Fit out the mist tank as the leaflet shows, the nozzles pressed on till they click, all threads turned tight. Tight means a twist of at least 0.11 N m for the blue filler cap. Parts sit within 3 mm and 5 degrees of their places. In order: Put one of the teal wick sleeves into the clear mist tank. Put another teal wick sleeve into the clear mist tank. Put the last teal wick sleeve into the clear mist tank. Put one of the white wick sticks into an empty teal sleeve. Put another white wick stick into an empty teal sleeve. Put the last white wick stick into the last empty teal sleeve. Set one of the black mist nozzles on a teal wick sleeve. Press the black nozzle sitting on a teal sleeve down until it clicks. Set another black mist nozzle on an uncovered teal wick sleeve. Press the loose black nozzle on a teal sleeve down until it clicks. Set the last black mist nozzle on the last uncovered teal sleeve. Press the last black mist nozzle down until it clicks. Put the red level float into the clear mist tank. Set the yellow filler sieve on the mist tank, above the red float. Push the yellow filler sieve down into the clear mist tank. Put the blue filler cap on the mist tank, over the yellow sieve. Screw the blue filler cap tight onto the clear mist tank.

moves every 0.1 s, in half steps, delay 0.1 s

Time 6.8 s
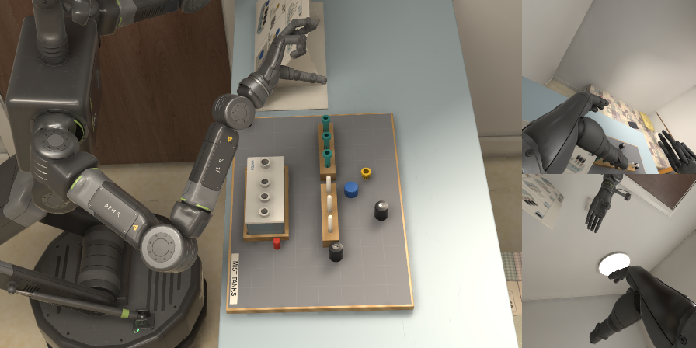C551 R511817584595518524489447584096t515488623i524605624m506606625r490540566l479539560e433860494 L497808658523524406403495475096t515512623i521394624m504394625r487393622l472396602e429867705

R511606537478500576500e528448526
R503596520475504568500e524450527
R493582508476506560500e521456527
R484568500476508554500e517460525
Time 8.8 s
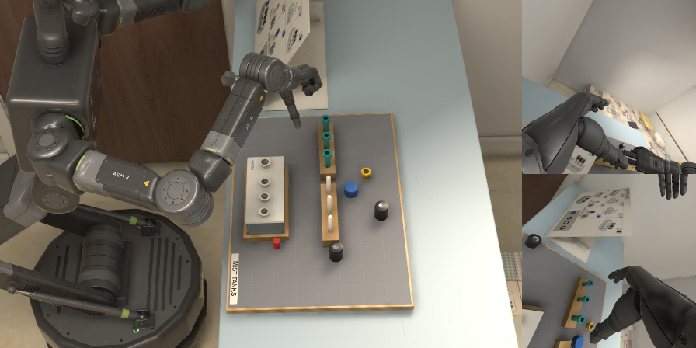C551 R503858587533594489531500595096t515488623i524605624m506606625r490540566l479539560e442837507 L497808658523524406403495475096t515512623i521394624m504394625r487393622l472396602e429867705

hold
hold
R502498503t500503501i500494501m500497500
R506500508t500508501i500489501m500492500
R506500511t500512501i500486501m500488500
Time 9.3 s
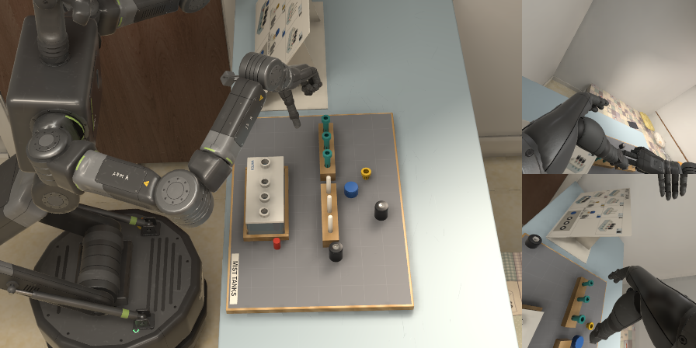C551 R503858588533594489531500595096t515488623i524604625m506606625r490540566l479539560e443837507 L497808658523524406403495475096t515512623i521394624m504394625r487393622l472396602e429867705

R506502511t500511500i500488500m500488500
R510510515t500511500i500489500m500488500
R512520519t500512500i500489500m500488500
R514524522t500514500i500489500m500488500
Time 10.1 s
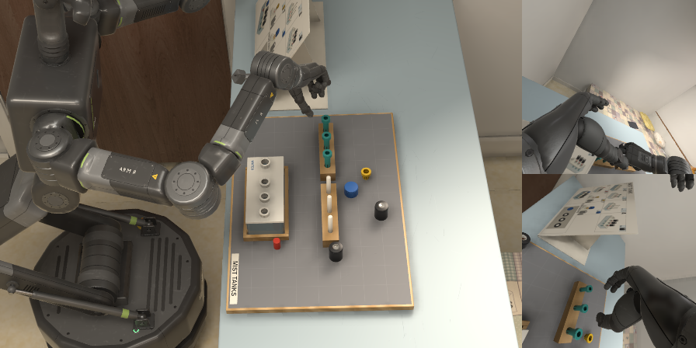C551 R508865595533594489531500595044t515517624i524575626m506576625r490540566l479539560e446840515 L497808658523524406403495475096t515512623i521394624m504394625r487393622l472396602e429867705

R516534523t500503500
R513530520t500503499i500497499m500497499r500500499
R511530517t501516497i499492498m500492498r500500497l500500498
R510530515t500501500i500499500m500499500r499500500l501500500
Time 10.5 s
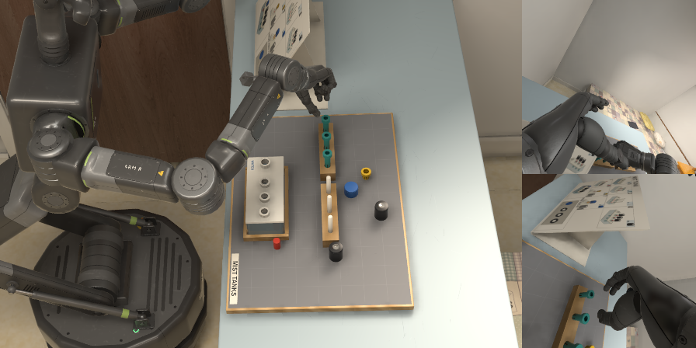C551 R512872601533594489531500595034t515522624i524571625m506571625r490540566l479539560e448844520 L497808658523524406403495475096t515512623i521394624m504394625r487393622l472396602e429867705

R508528514t501509498i499496499m500495499r500500499l500500499
R506522511t499493501i500504501m500504501r500500501l500500501
R504516505e501502504
R501512502
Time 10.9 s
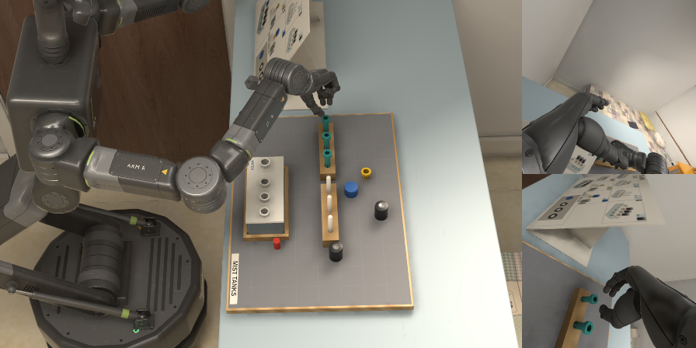C551 R514878604533594489531500595022t516530623i523567624m506567624r490540565l479539559e449847523 L497808658523524406403495475096t515512623i521394624m504394625r487393622l472396602e429867705

R500510500t500497501
R498506501
hold
R499498498
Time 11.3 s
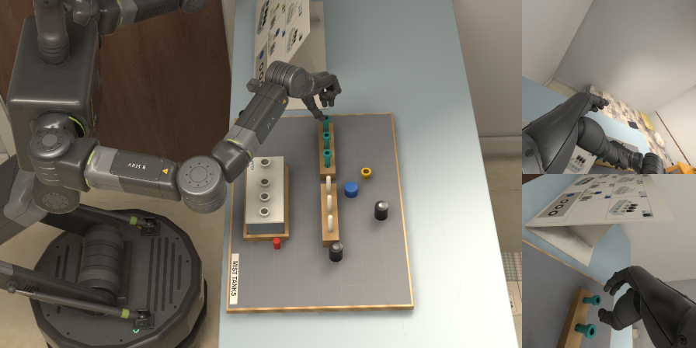C551 R515881605533594489531500595033t515523624i523570625m506571625r490540566l479539559e449847523 L497808658523524406403495475096t515512623i521394624m504394625r487393622l472396602e429867705

hold
hold
R499512498
R499526498
R498532497
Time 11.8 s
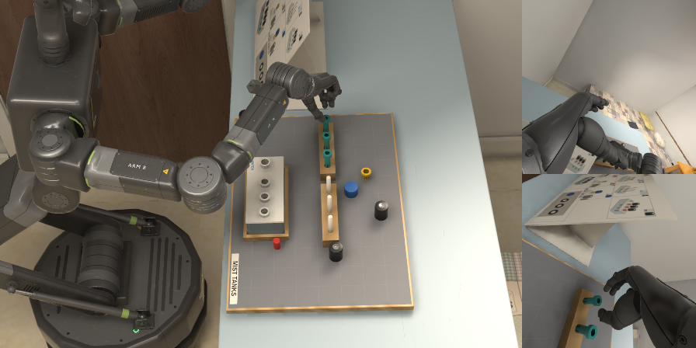C551 R515883605533594489531500595033t515523624i523570625m506571625r490540566l479539559e449847523 L497808658523524406403495475096t515512623i521394624m504394625r487393622l472396602e429867705

R498528497
R499516498
hold
hold
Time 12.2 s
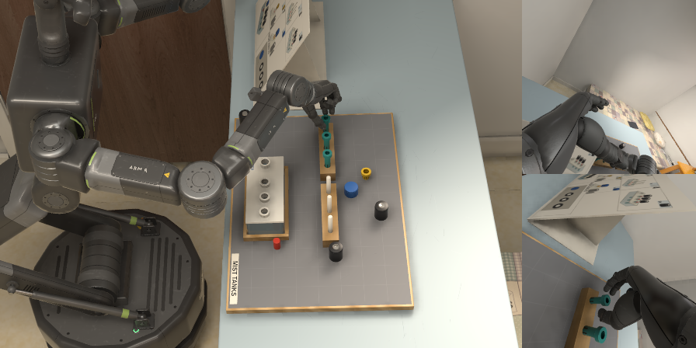C551 R515888605534594489531500595033t515523624i523570625m506571625r490540566l479539559e449851523 L497808658523524406403495475096t515512623i521394624m504394625r487393622l472396602e429867705

Rt500503500i500497500m500498500
Rt500506500i500495500m500495500
hold
Rt500505500i500495500m500495500
Rt500504500i500495500m500495500
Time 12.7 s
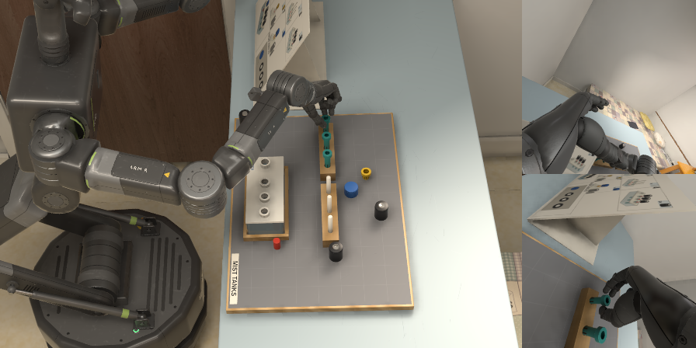C551 R515888605533594489531500595023t515528624i523566625m506567625r490540566l479539559e449851523 L497808658523524406403495475096t515512623i521394624m504394625r487393622l472396602e429867705

Rt500504500i500495500m500495500
Rt500504500i500495500m500495500
Rt500499500i500499500m500495500
Rt500504499i500498499m500499499
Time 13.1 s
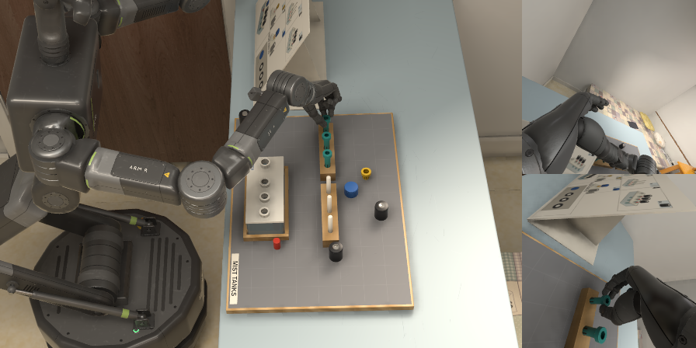C551 R515888605534594489531500595016t515530625i524561626m506562626r490540566l479539559e449851523 L497808658523524406403495475096t515512623i521394624m504394625r487393622l472396602e429867705

R498498497t501509497i500497498m500498498r500501498l500500498
Rt501513496i499496498m500498498r500500497l501500497
Rt501509498i499497499
Ri499496499r500500497l501501497
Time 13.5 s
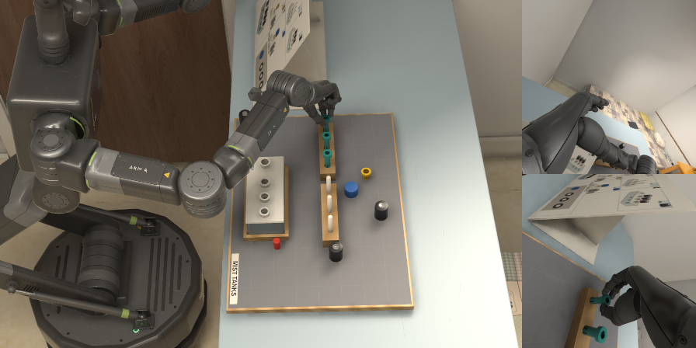C551 R515888605533594489531500595014t515532624i524561625m506562625r490540563l479539557e449851523 L497808658523524406403495475096t515512623i521394624m504394625r487393622l472396602e429867705

Rt500507498m500496499r500500497
Rt500508498l500500498
Ri499495499r500500497l500500498
Rl500500498
Rr500501497l500501498
R499490498t501509497l500501498
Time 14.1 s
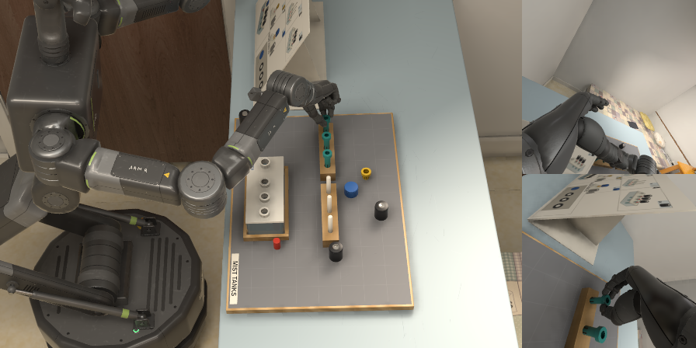C551 R515888605533594489531500595015t515532624i523561625m506562625r490540559l479540553e449851523 L497808658523524406403495475096t515512623i521394624m504394625r487393622l472396602e429867705

R499476498m500496498
R499458498t501510497m500495498r499501499l500501499
R499442498l500501499
R490434490i499495498r499501499
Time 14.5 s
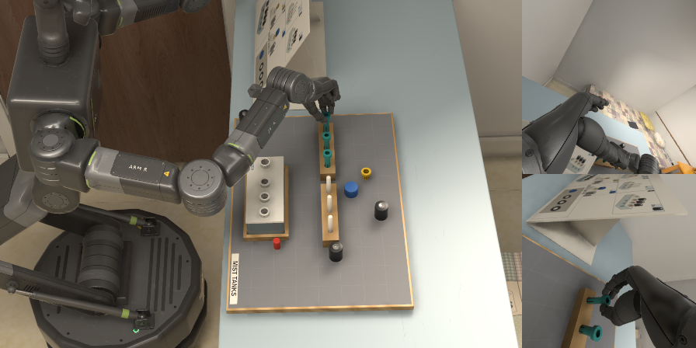C551 R515884605533594489531500595014t515532624i523561625m506562625r490541557l478541552e449849523 L497808658523524406403495475096t515512623i521394624m504394625r487393622l472396602e429867705

R479436476500502500500r500502499
R463440456500506500500e485468458
R450448435501510502500e475472436
R441460424501510502500t501511497i499494499
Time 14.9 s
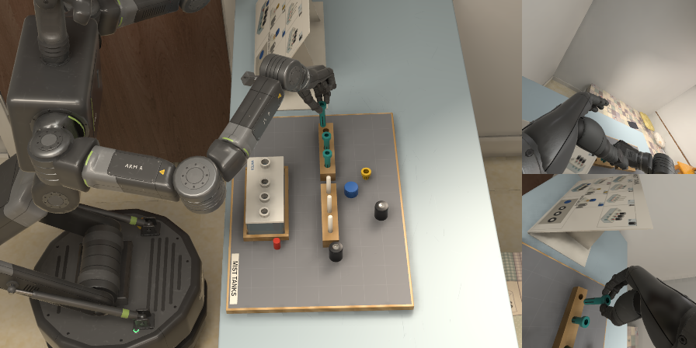C551 R511871600533594488532500595014t515532624i523561625m506562625r490543556l478542551e448843519 L497808658523524406403494475096t515512623i521394624m504394625r487393622l472396602e429867705

R437470420501510502500
R434474419500510500500
R433480421500508503500
R432484419500508503500
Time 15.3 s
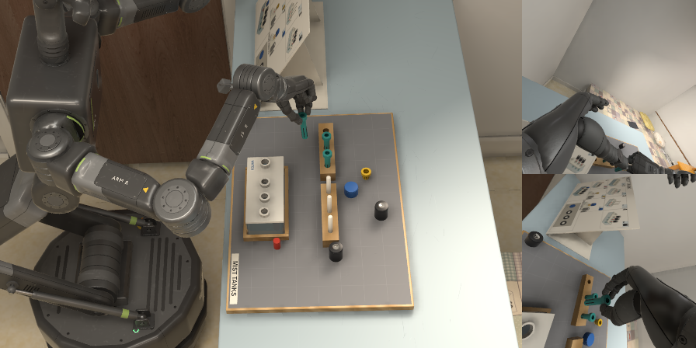C551 R499864584533594487539499592014t515532624i523561626m506562625r490543556l478542551e440840502 L497808658523524406403495475096t515512623i521394624m504394625r487393622l472396602e429867705

R433488418501510502500e438496427
R436496421501510502500
R441502427500508503500
R453510443
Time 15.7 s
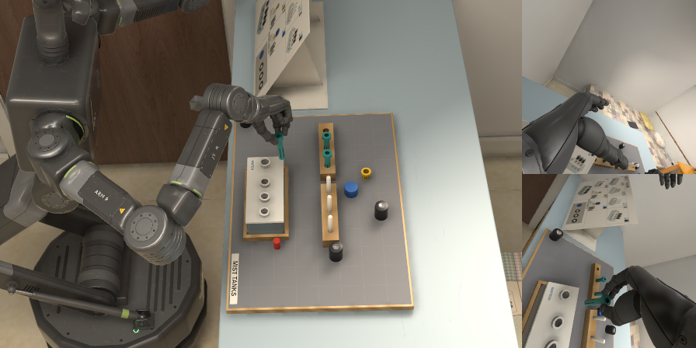C551 R486862567531594485545499589014t515532624i523561626m506562625r490543556l478542551e427840486 L497808658523524406403495475096t515512623i521394624m504394625r487393622l472396602e429867705

R469514461498502501500
R481514479
R491506492
hold
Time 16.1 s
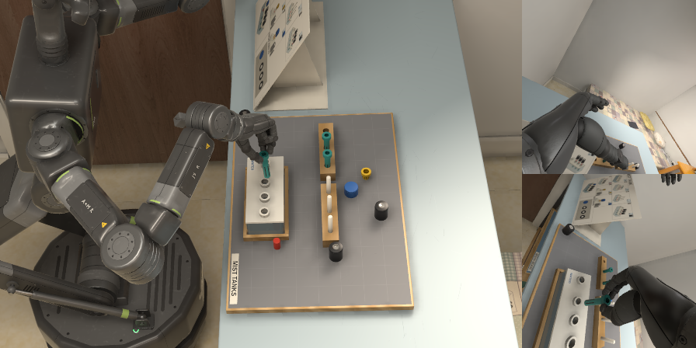C551 R479865558530594484547500588014t515532624i523561626m506562625r490543556l478542551e419842479 L497808658523524406403495475096t515512623i521394624m504394625r487393622l472396602e429867705

hold
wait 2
R499504498504500502500
R499510498509500505500
R499514498511500507500
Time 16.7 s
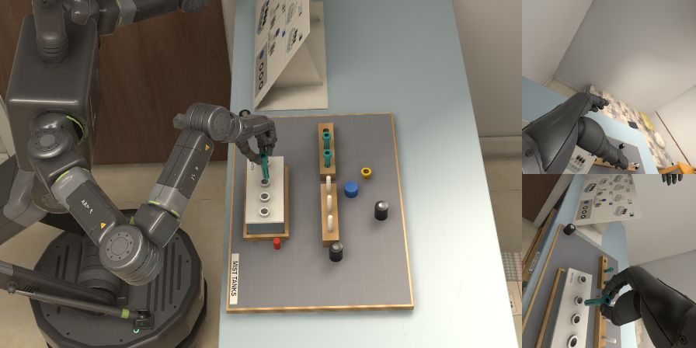C551 R479866558529594485547500588014t515532624i523561626m506562625r490543556l478542551e418842479 L497808658523524406403495475096t515512623i521394624m504394625r487393622l472396602e429867705

R498514501508500507500
R498510501
R497508500501500502500
R497508500
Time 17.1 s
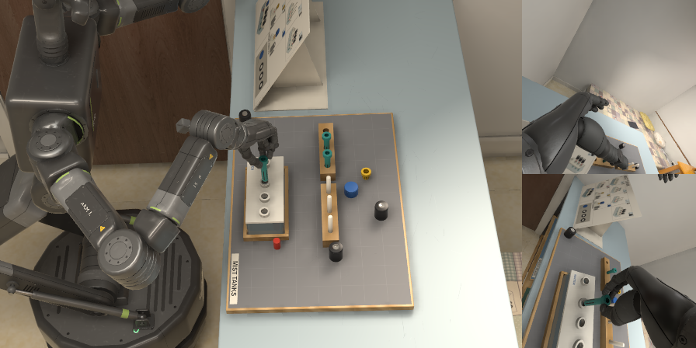C551 R479869558525596490547497588014t515532624i523561626m506562625r490543556l478542551e417844478 L497808658523524406403495475096t515512623i521394624m504394625r487393622l472396602e429867705

R497508500
hold
hold
hold
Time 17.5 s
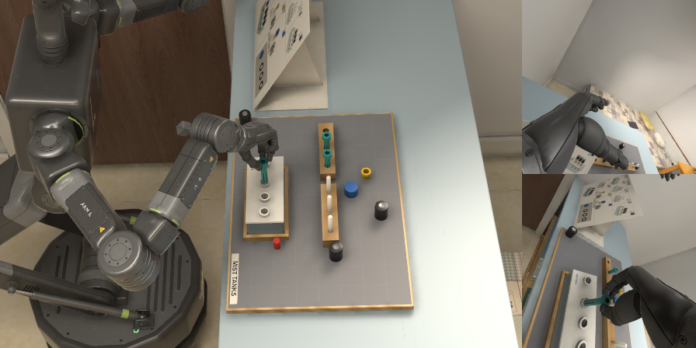C551 R478871558525596490547497588014t515532624i523561626m506562625r490543556l478542551e417845477 L497808658523524406403495475096t515512623i521394624m504394625r487393622l472396602e429867705

R498512501
R500528500
R499540498
R497542500
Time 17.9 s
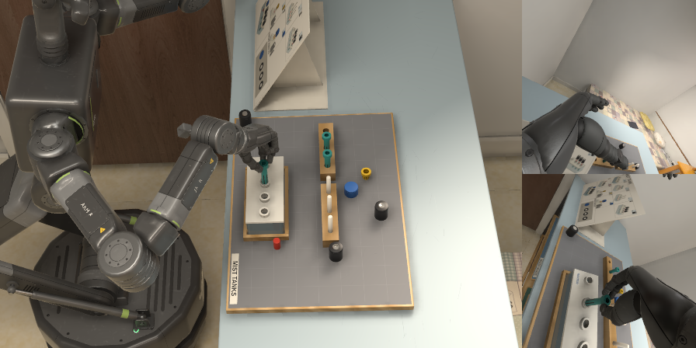C551 R479874558525596490547497588014t515532624i523561626m506562625r490543556l478542551e416846477 L497808658523524406403495475096t515512623i521394624m504394625r487393622l472396602e429867705

R497540500
R498536501t500510498i499494498
R497528500
R497520500t500507498i500495498m500496498
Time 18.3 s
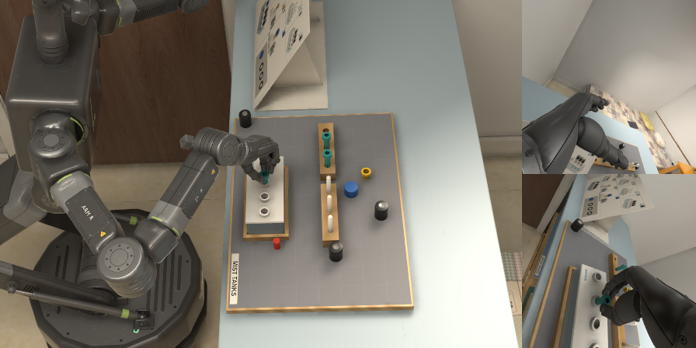C551 R479882558525596490547497588014t515532624i523561626m506562625r490543556l478542551e415849476 L497808658523524406403495475096t515512623i521394624m504394625r487393622l472396602e429867705

R497510500t501503499i500499500m500499500
Rt501500499i500501500m500501500
Rt501499499i499502500m500502500
Rt500498500i499502500m500502500
